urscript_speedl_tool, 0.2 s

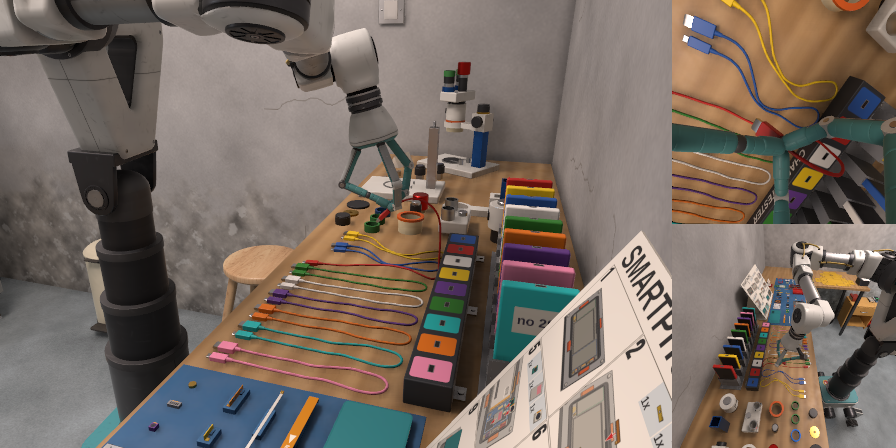R 103 319 852, 26 96 -6, 92 -27 -28, 0, tips 0 -5 164, 6 1 168, -7 1 168. Base. Camera 409, 0 36 93, 100 1 0

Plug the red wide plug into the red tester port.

speedl(in_tool([0.029, 0.154, 0.036, -0.71, 0.04, 0.02]), a=5)
rq_move(255)
set_thumb([0.000, 0.000, 0.000])
set_index([0.000, 0.000, 0.000])
set_middle([0.000, 0.000, 0.000])
set_base([0.000, 0.000, 0.00])
